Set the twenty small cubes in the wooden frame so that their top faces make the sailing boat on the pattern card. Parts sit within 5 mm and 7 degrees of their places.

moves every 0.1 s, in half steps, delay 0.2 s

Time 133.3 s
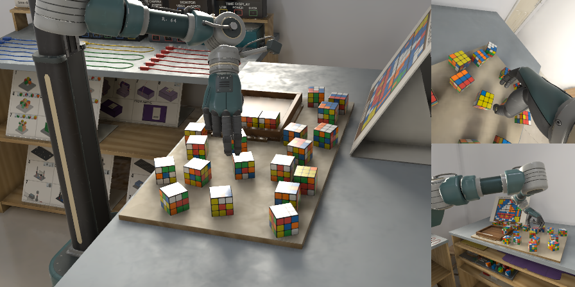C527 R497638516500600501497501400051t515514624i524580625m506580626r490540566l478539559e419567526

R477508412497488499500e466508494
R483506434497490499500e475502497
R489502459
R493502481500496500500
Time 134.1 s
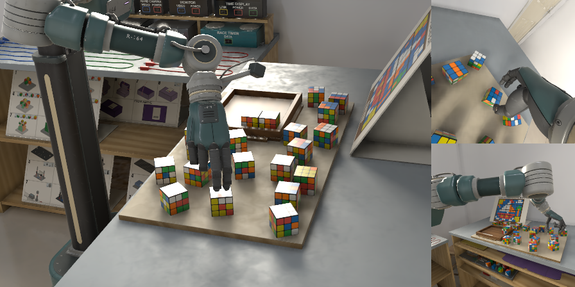C527 R491640493500600500507500400051t515514624i524580625m506580626r490540566l478539559e409568524

R499514503
R497530503
R496540501
R498534501
R499524503
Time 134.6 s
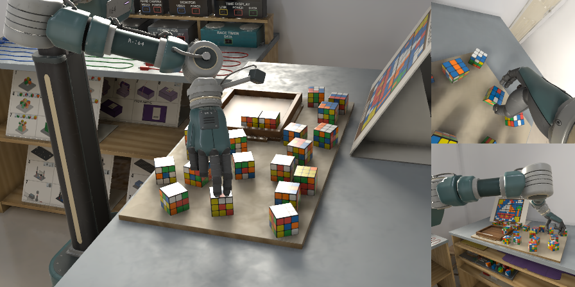C527 R491644493500600500507500400051t515514624i524580625m506580626r490540566l478539559e410569524

R500514504t500503500i500497500m500497500
R499506503t500506500i500495500m500495500
R499502503m500495500
Rt500505500i500495500m500494500
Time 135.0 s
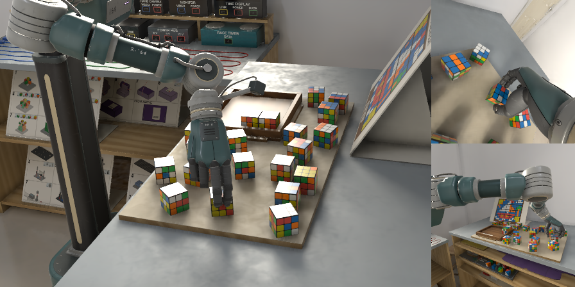C527 R491649493500600500507500400049t515515624i524578625m506579626r490540566l478539559e411571524

Rt500504500i500495500m500495500
Rt499500500i499500500m500499500
Rt500505499i499499500m500498499
Rt500509498i499498499m500497498r500500497l501501498
R499490503t501512498i500495499m500495498
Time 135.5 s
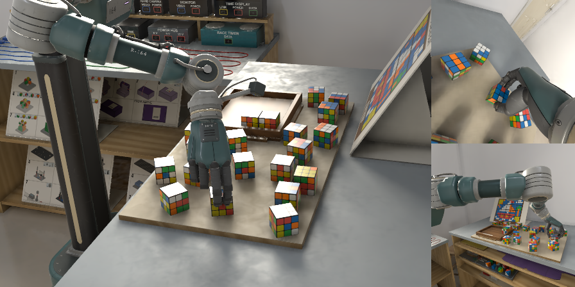C527 R491649493500600500507500400040t515519625i524573625m506573626r490540566l478539559e411571524

R499472503t501510498r500500497l501501497
R501450502t501510498i500494499m500493498r500500497l501500498
R499432503l500500498
R500428506500496500500m500494499r500500497l500500498e489480500
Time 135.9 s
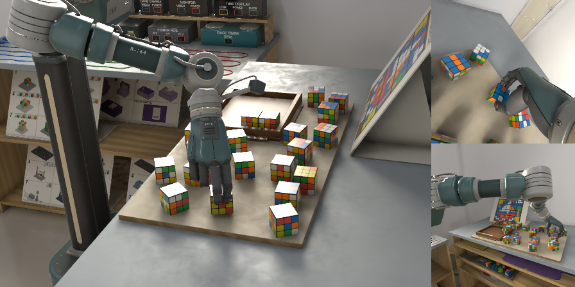C527 R491648493500600500507500400038t515521624i524574625m506574625r490540563l479540557e411571524

R504434516500490500500t500511498l500500498e487478501
R510454532500476500500r500501497l500501498
R517478551500458500500
R525494570500442500500r500501497l500501498
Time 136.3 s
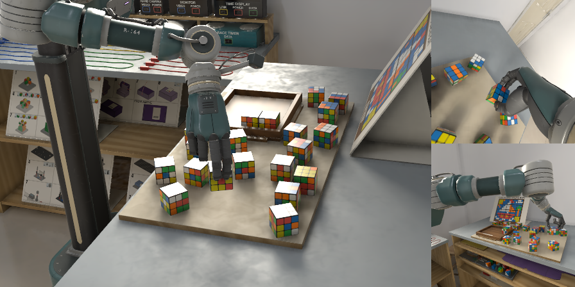C527 R492634494500600500510500401038t516520624i524573625m506573625r490540560l479540554e408567524

R528500584500432500500
R531498591500426500500
R531500593500424500500r500501499l500501499e487496501
R532500595502422499500
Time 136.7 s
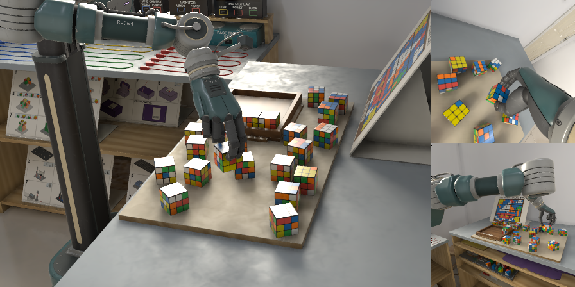C527 R496632507500600500545500411038t515521624i524573625m506573625r490541557l478541552e403567524

R532498595502422499500
R531498593502424499500
R532500595502424499500
R532500595502424499500
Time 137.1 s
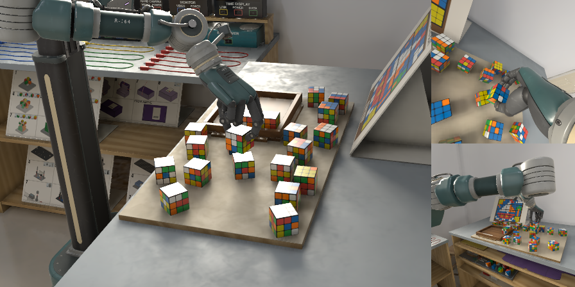C527 R503632525500600500584500446038t515521624i524573625m506573625r490542556l478542551e402567524

R534500594502422499500
R533498592501422502500e546490504
R534500594501424502500e560494507
R532500595502424499500e568500510
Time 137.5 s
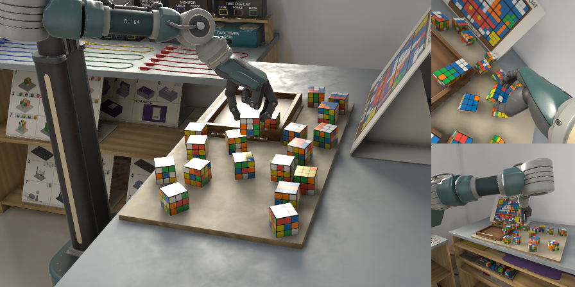C527 R509632543500600500600500497038t515521624i524573625m506573625r490542556l478542551e407566524

R532502595502424499500
R531500593502422499500
R532502595503422501500
R530506589502426499500
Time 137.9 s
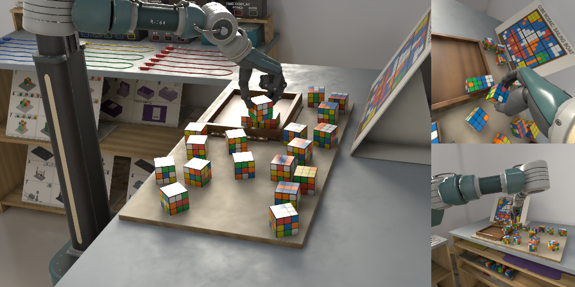C527 R517632564500600499584500554038t515521624i524573625m506573625r490542556l478542551e424567527

R527506582500434500500
R521506565500446500500e570520531
R515504550500460500500e556512528
R510504531502476499500e534510517
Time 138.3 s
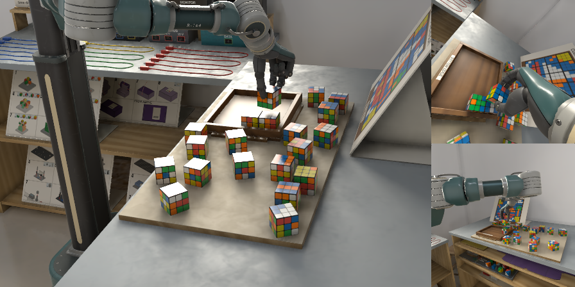C527 R523633579500600500553500585038t515521624i524573625m506573625r490542556l478542551e437571531

R503502518500488500500e520506512
R501498508500494500500t502511498r499501499
hold
hold
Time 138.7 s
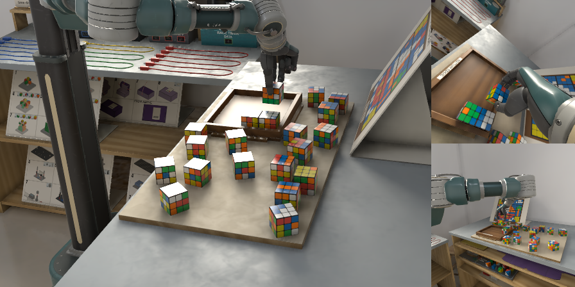C527 R525634586500600500535500594038t515521624i524573625m506573625r490542556l478542551e445573535

hold
hold
hold
R501506504499500496500
R504516505498498494500
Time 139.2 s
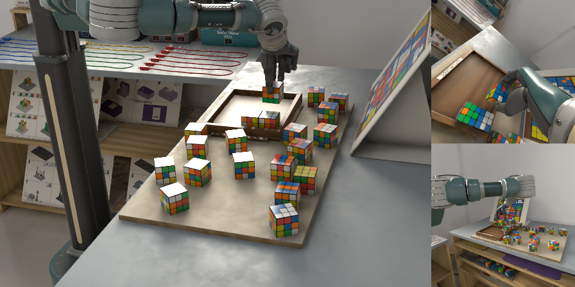C527 R525634586500600500533500594038t516520624i524573625m506573625r489543556l478542551e445573536

R504532505
R501544504499500498500
R501548502t500511498
R503542501
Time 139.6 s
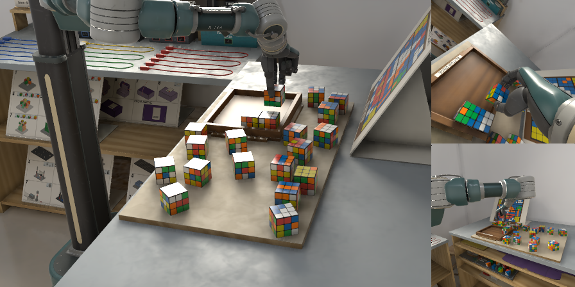C527 R526638587502600500533500595038t516520624i524573625m506573625r489543556l478542551e446576536

R503530501
R501520502t500508499i500496500m500496499e503508503
Rt500503500i500499500m500498500e503502501
Rt500499500i500501500m500501500
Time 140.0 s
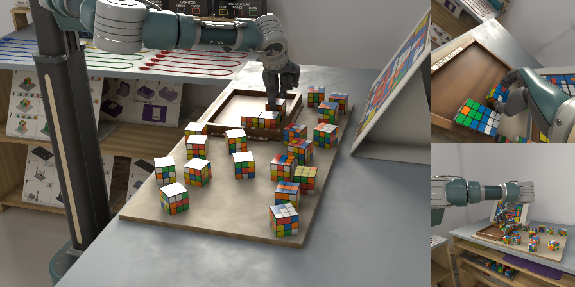C527 R527646586502600500533500594038t516520624i524573625m506573625r489543556l478542551e447579537

Rt500499500
Rt500499500i500502500m500502500
R499500503t500498500i500503500m500503500
Rt500497500i500503500
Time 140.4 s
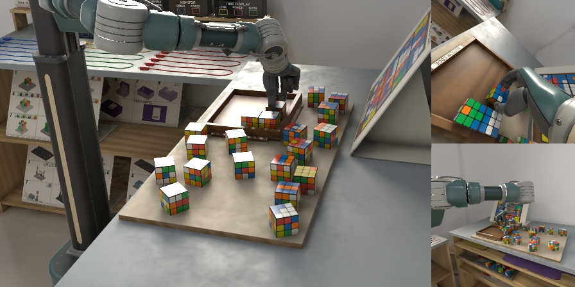C527 R527647586502600500533500594041t516518624i524575625m506574626r489543556l478542551e447579537

Rt500498500m500503500r500499501l500499501
Rr500499502l500500503
Rr500500505l500499504
R499498503498500501500r500500504
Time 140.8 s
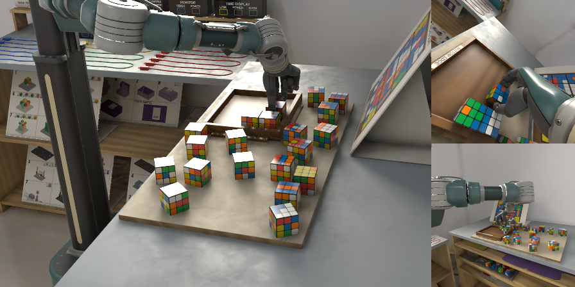C527 R527647586502600500533500594047t516516624i524577625m506578626r490542556l478542552e447579537

R500494506485500506500r500500503
R501488508469500510500r500500502l501500501
R504486511462500512500t499499500r500500502l501500502
R503488507466500511500r500500502e543450533
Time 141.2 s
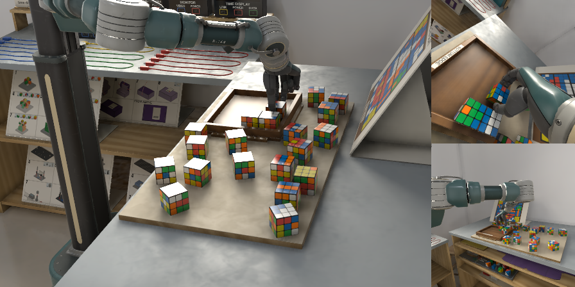C527 R527647586500600493533506594047t516516624i524578625m506578626r490542561l477541555e448578537

R497492497479500508500r500500502e522472517
R493494488491500504500i500501500r500500502l500500501e501486502
R490500480
R493500481l500499501
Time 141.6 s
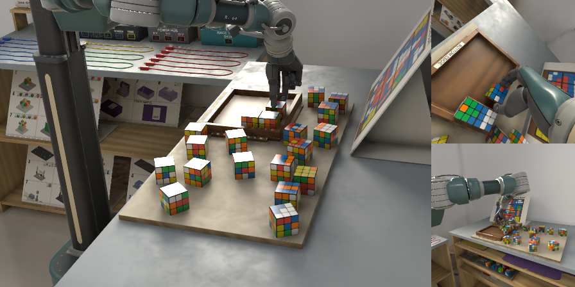C527 R527645586493596474532527591048t515515624i524578625m506578626r490542563l478541557e455569543

R492500484r500499501
R493498488
R495498491l501500501
R496498495r500499501l501500501
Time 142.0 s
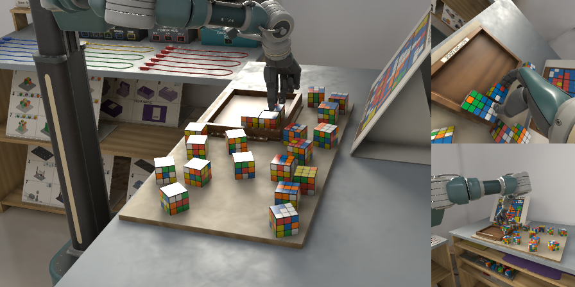C527 R525645582493596474532527591048t515515624i524578625m506578626r490541565l478540558e453569541

hold
Rl500499501
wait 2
R499486503515500494500l501500500
R497472499528500489500t500499500i500501500m500501499
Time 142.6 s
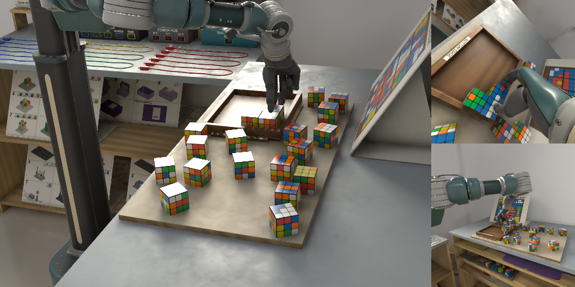C527 R525645581493596474532527591049t515515624i524579625m506579626r490540566l478539560e452569540

R496464484536506488500
R497468471535514491500m500501500
R499480447524528495500t500499500e453512473
R499492423510540498500
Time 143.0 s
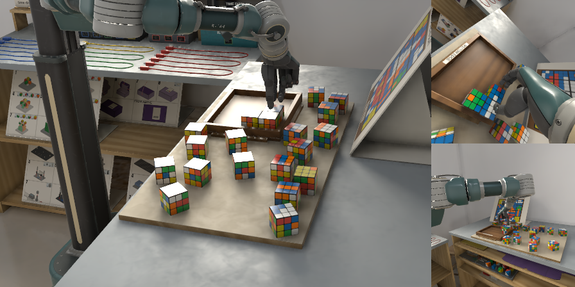C527 R525639579499600492535508593050t515515624i524580625m506579625r490540566l479539560e443574535

R496498401502552499500
R494500389499558498500
R494498383497562499500e445490480
R495498382498562501500e454484486
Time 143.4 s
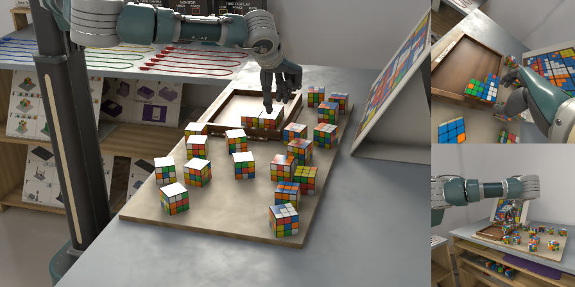C527 R525638566500600500557500582051t515514624i524580625m506580625r490540566l479539560e436574531

R497498381498562501500e462486489
R495500382498560501500e467494491
R495498382497560499500e478494493
R495498382497560499500e481492496
